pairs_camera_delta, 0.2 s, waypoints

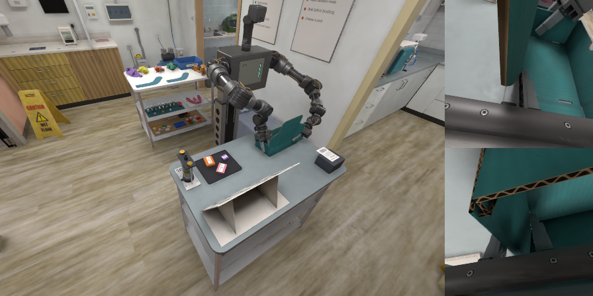R 288 8 1228, 24 93 29, 83 -35 44, 32. L 487 -58 1277, -75 65 -13, -57 -55 61, 2. Base. Camera 1659, 4 -75 -66

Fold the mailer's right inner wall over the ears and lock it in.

R: position x=-2 y=+4 z=+10 rotation rx=+6.1 ry=-3.1 rz=+3.1 grip=-1 | L: position x=+2 y=+2 z=+2 rotation rx=-0.2 ry=-0.1 rz=-0.1 grip=-2 | base forward=+0 left=+0 turn_left=+0.0
